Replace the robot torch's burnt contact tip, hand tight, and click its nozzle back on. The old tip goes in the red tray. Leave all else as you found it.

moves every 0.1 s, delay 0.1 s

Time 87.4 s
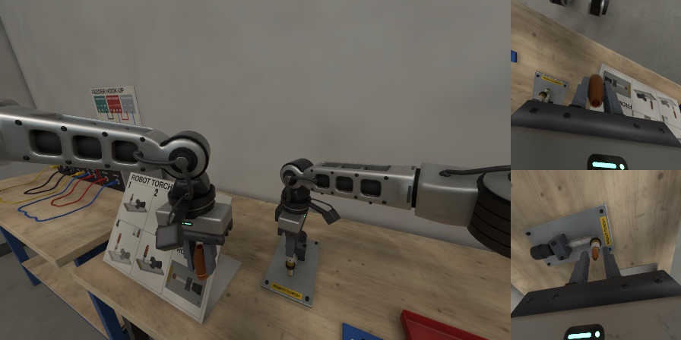C520 R523590340500600500456500410025e572526287 L475571310500600500402500521025e406505292

R504469497 L510499506
R508469492 L521499513
R518478483 L533499520
R527489475 L541499525
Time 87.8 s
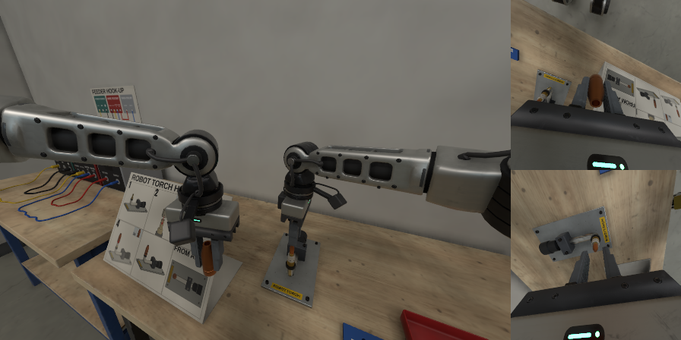C520 R525579339500600500456500410025e574520286 L479570313499600500402500521025e411504295

R534495469 L546499528e547497518
R538497465 L547500529e549500516
R539497464 L547499529e550504514
R538497464 L547499529e550508512
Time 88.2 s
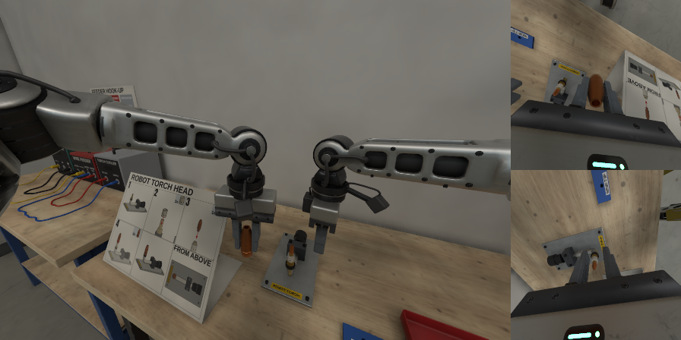C520 R538575326500600501456501410025e591516277 L498570324499600499402499521025e430503303

R538498464 L546499528e550510509
R538498465 L543501526e548512505
R535499468 L533506521
R529499472 L523513515
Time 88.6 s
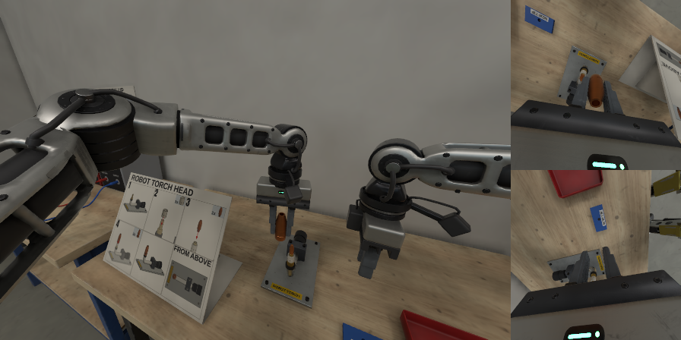C520 R555574312500600501456501410025e608515262 L517570336499600499402499521025e452508307

R521499479 L512519509
R515499486 L505523505
R508499493 L501524502
L500524501
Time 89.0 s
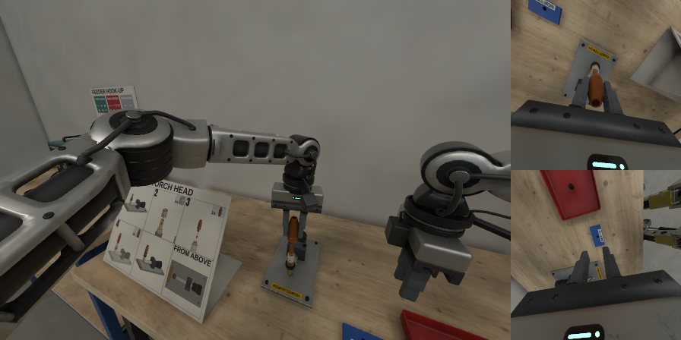C520 R564573302500600501456501410025e616517252 L524578340499600500402500521025e460514308

L500522500
L500518500
L500510500
hold
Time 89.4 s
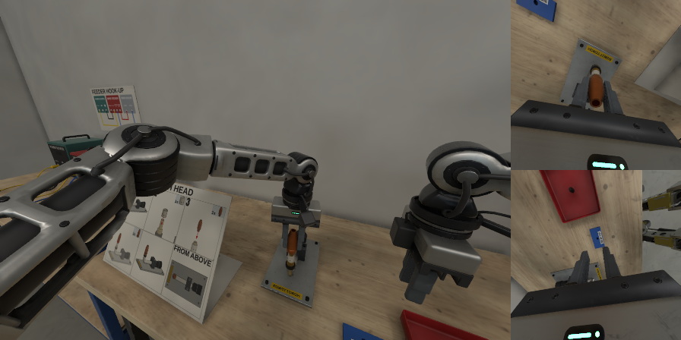C520 R565573302500600500456500410025e617517251 L524586340500600500402500521025e460518310

hold
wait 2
L500501500
L500503500
L500504500
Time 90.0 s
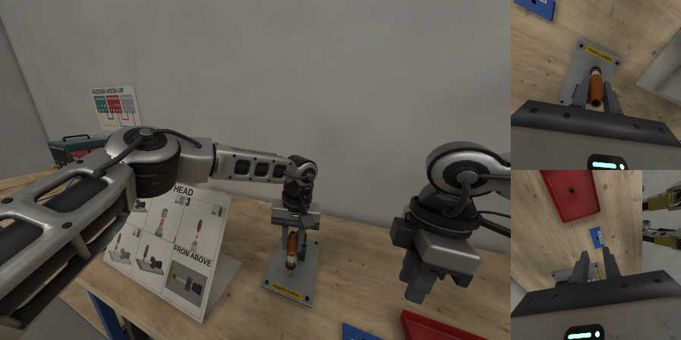C520 R565573302500600500456500410025e617517251 L524588341500600500402500521025e460518310

L500505500
L500506500
L500506499
L500505500
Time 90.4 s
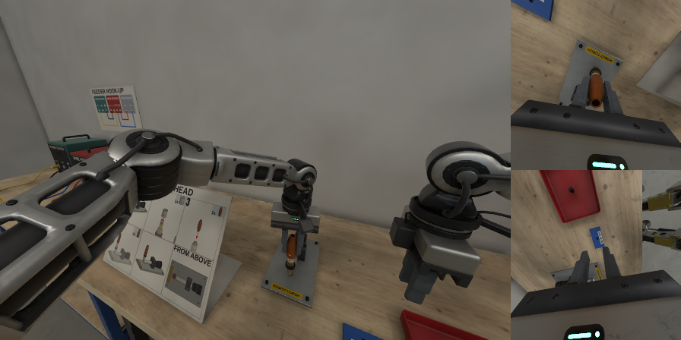C520 R565573302500600500456500410025e617517251 L524590341500600500402500521025e460520310

L500505500
L500505500
L500506500
L500506500
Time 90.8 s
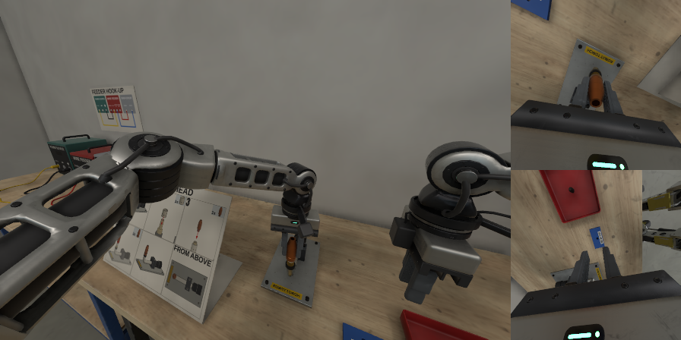C520 R565573302500600500456500410025e617517251 L524593340499600500402500521025e461521310

L500506500
L500505500
L500505500
L500506500
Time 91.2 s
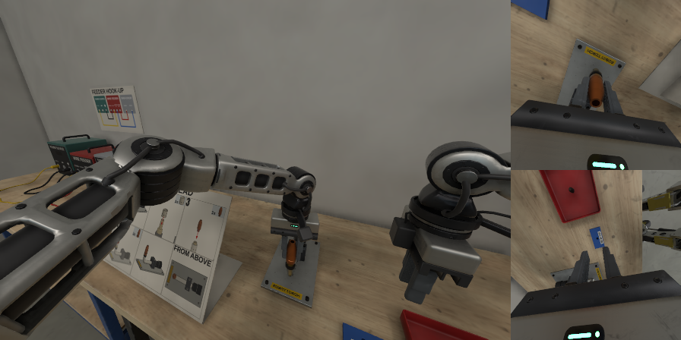C520 R565573302500600500456500410025e617517251 L524595341500600500402500521025e461522311

L500507500
R500501500
R500500500 L500500500
hold
